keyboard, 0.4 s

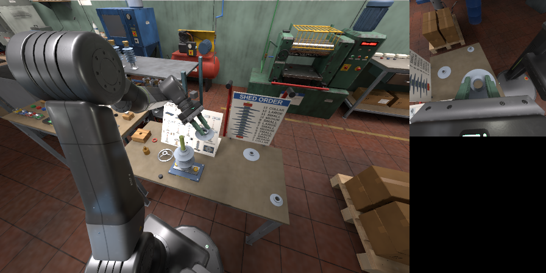R 0 409 451, 60 71 -38, -54 1 -84, 33. Base. Head -62 45. Camera 763, 0 71 71, 100 0 0

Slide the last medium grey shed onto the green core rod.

> a91 r2 w12 x6
